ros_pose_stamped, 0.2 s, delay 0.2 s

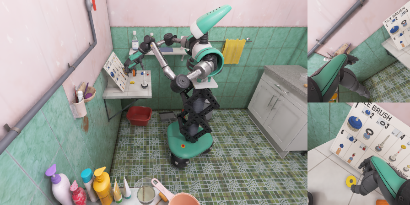R 622 -261 913, -2 18 -98, 99 13 0, 39, tips 15 10 124, 15 83 125, 6 44 74, -10 40 66, -22 39 60. L 538 203 1195, 0 0 -100, -100 0 0, 96, tips 15 12 123, 21 -106 124, 4 -106 125, -13 -107 122, -28 -104 102. Base. Camera 435 1240 1660, -2 -81 -59, -100 2 1
right_pose: {position: {x: 0.6223, y: -0.2613, z: 0.9128}, orientation: {x: -0.656, y: -0.749, z: -0.060, w: 0.068}}
right_gripper: {position: 0.0386}
right_thumb: {thumb_x: 0.0151, thumb_y: 0.0100, thumb_z: 0.1242}
right_index: {index_x: 0.0147, index_y: 0.0833, index_z: 0.1253}
right_middle: {middle_x: 0.0059, middle_y: 0.0440, middle_z: 0.0743}
right_ring: {ring_x: -0.0102, ring_y: 0.0400, ring_z: 0.0663}
right_little: {little_x: -0.0217, little_y: 0.0389, little_z: 0.0596}
left_pose: {position: {x: 0.5379, y: 0.2034, z: 1.1950}, orientation: {x: 0.707, y: -0.707, z: -0.001, w: 0.001}}
left_gripper: {position: 0.0960}
left_thumb: {thumb_x: 0.0151, thumb_y: 0.0120, thumb_z: 0.1231}
left_index: {index_x: 0.0211, index_y: -0.1057, index_z: 0.1242}
left_middle: {middle_x: 0.0040, middle_y: -0.1062, middle_z: 0.1253}
left_ring: {ring_x: -0.0125, ring_y: -0.1069, ring_z: 0.1215}
left_little: {little_x: -0.0281, little_y: -0.1044, little_z: 0.1022}
base: {forward: 0.0000, left: 0.0000, turn_left: 0.000}

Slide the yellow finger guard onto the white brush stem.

right_pose: {position: {x: 0.6238, y: -0.2636, z: 0.8863}, orientation: {x: -0.461, y: -0.887, z: -0.007, w: 0.013}}
right_gripper: {position: 0.0395}
right_thumb: {thumb_x: 0.0152, thumb_y: 0.0090, thumb_z: 0.1242}
right_index: {index_x: 0.0146, index_y: 0.0840, index_z: 0.1253}
right_middle: {middle_x: 0.0059, middle_y: 0.0439, middle_z: 0.0743}
right_ring: {ring_x: -0.0103, ring_y: 0.0400, ring_z: 0.0665}
right_little: {little_x: -0.0214, little_y: 0.0390, little_z: 0.0596}
left_pose: {position: {x: 0.5377, y: 0.2033, z: 1.1951}, orientation: {x: 0.707, y: -0.707, z: -0.001, w: 0.002}}
base: {forward: -0.0002, left: -0.0002, turn_left: 0.000}
